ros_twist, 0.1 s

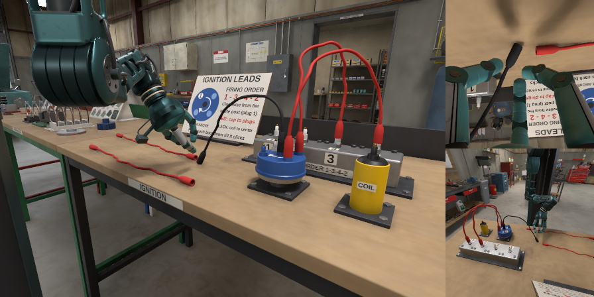R 305 225 78, 59 29 -75, 6 92 40, 22, tips 0 -34 153, 10 6 152, -11 6 152. Base. Camera 103 -427 234, 42 87 -25, 90 -43 0

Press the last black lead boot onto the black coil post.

twist: {linear: {x: -0.009, y: -0.003, z: -0.054}, angular: {x: -0.06, y: 0.06, z: -0.12}}
gripper: {position: 0.023}
thumb: {thumb_x: 0.000, thumb_y: 0.000, thumb_z: 0.000}
index: {index_x: 0.000, index_y: 0.000, index_z: 0.000}
middle: {middle_x: 0.000, middle_y: 0.000, middle_z: 0.000}
cmd_vel: {linear: {x: 0.000, y: 0.000}, angular: {z: 0.00}}
